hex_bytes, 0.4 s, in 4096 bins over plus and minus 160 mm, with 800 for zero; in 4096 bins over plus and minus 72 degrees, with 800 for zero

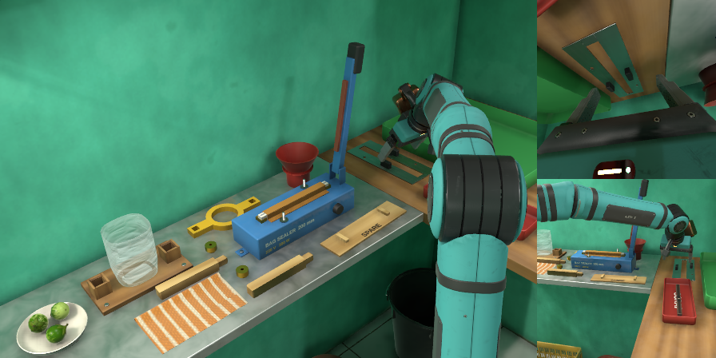R 283 744 1279, -27 85 46, -87 0 -50, 98. Camera 1656, -4 53 84, 100 7 0

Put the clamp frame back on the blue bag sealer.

7406F58F97A07FF7781B7
